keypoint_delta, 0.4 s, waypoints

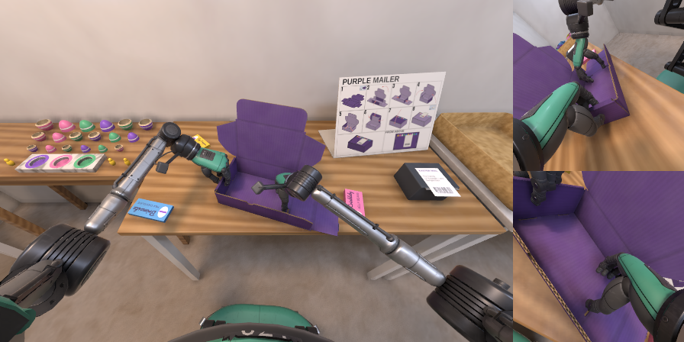R 81 530 343, 1 100 -7, -10 7 99, 60, tips 15 9 124, 21 83 125, 4 85 125, -13 84 122, -28 87 109. L -115 497 384, 17 99 -3, -98 17 14, 0, tips 15 -39 121, 16 -56 123, 6 -45 63, -10 -43 57, -21 -41 51. Base. Head 3 43. Camera 549, 0 75 66, 100 0 0

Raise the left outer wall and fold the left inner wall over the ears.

R501506501501497490499501498t500499500i501501501m500501501r500500500l500499500 L475514505554488493551479494t507482492i503516493m500500500r500500500l500499499 B500500500
